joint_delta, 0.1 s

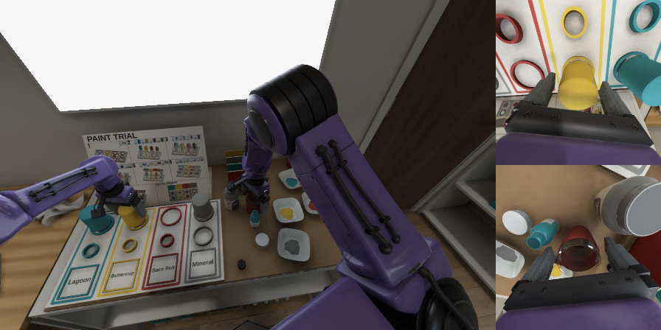R joints 134 -12 -10 106 39 -37 65, 482 -260 77, 0 0 -100, 99 17 0, 94. L joints 106 6 32 53 -18 -73 9, 641 153 88, 0 0 -100, 57 82 0, 83. Torso joints 765. Base. Camera 122 -39 684, 63 -33 -70, -47 -88 0

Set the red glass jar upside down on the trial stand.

R499500500500500500500462 L500500500500500500500500
